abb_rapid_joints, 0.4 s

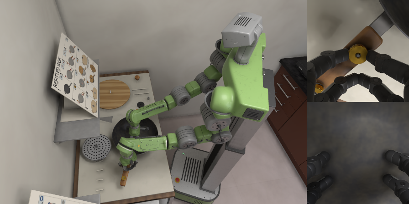R joints -40 28 33 25 32 -103 -33, 500 152 30, 1 1 -100, -25 97 1, 70, tips 19 -43 146, 18 43 146, -18 43 147, -18 -43 146. L joints 25 -22 92 25 39 -117 65, 454 375 100, 0 0 -100, -63 -78 0, 18, tips 18 16 146, 18 -17 146, -18 -4 145, -18 5 145. Torso joints 775. Base. Camera 200 825 1327, 16 -61 -78, -96 -29 2
T_ROB_R: MoveAbsJ [-39.7,27.7,32.8,25.2,32.2,-102.7,-33.1], vmax, fine, tool0;
T_ROB_R: g_MoveTo 69.9;
T_ROB_R: Set_thumb [18.9,-43.1,146.4];
T_ROB_R: Set_index [18.4,42.8,146.5];
T_ROB_R: Set_middle [-18.4,42.5,146.7];
T_ROB_R: Set_ring [-18.4,-42.9,146.2];
T_ROB_L: MoveAbsJ [25.3,-22.0,92.2,24.6,38.9,-116.5,64.8], vmax, fine, tool0;
T_ROB_L: g_MoveTo 17.6;
T_ROB_L: Set_thumb [17.6,16.3,145.7];
T_ROB_L: Set_index [18.4,-17.2,145.9];
T_ROB_L: Set_middle [-18.4,-3.9,145.3];
T_ROB_L: Set_ring [-18.4,5.5,145.3];
Set_torso [775.0];
Set_base [0.0,0.0,0.0];

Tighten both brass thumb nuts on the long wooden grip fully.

T_ROB_R: MoveAbsJ [-39.7,28.5,30.6,24.5,31.6,-101.0,-33.8], vmax, fine, tool0;
T_ROB_R: g_MoveTo 73.6;
T_ROB_R: Set_index [18.4,46.1,147.9];
T_ROB_R: Set_middle [-18.4,43.3,146.5];
T_ROB_R: Set_ring [-18.4,-40.0,147.4];
T_ROB_L: MoveAbsJ [25.3,-21.1,91.9,24.3,39.3,-117.1,63.1], vmax, fine, tool0;
T_ROB_L: g_MoveTo 2.7;
T_ROB_L: Set_thumb [18.1,-8.7,132.8];
T_ROB_L: Set_index [18.4,19.2,125.2];
T_ROB_L: Set_middle [-18.4,29.4,121.4];
T_ROB_L: Set_ring [-18.4,-27.8,122.1];
Set_base [0.0,-0.1,0.0];
